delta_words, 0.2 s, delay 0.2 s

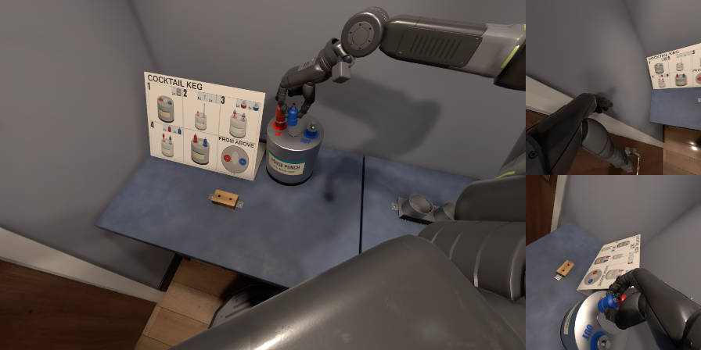R 79 365 459, -1 100 0, -93 -1 36, 17, tips 14 30 124, 25 63 126, 7 63 125, -10 43 56, -22 41 51. L -464 48 110, 0 100 0, 40 0 -92, 96, tips 15 12 123, 21 -106 124, 4 -106 125, -13 -107 122, -28 -104 102. Base. Head -23 54. Camera 661, 0 81 58, 100 0 0

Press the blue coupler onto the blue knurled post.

R right 68 down 11 away 28 cw 3 close 15t505522493i497486495m500491496r500500500l500500500 L right 0 tipaway 0 B500500500
